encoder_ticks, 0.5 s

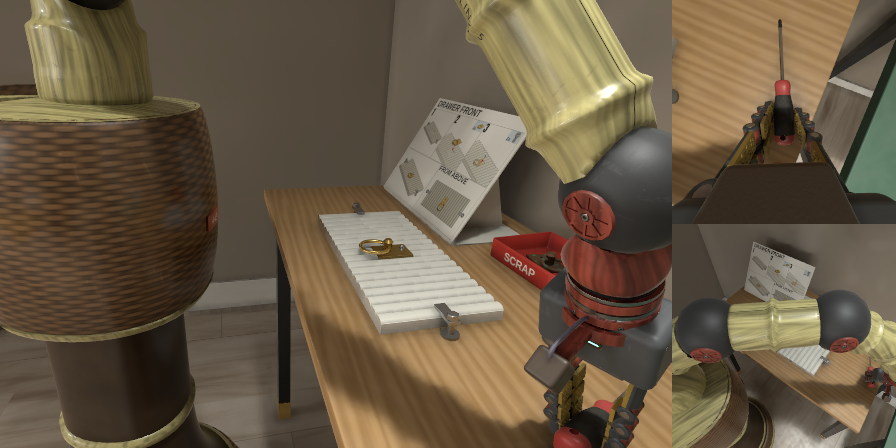R joints 35 59 17 64 32 38 -100, 689 -356 19, 26 21 -94, 63 -78 0, 32. Torso joints 364. Base. Camera 430 -694 358, -2 93 -37, 100 3 4
2450,2724,2245,2780,2413,2477,911,32,364,0,0,2048

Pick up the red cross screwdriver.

2407,2599,2244,2861,2216,2460,898,0,364,0,0,2048
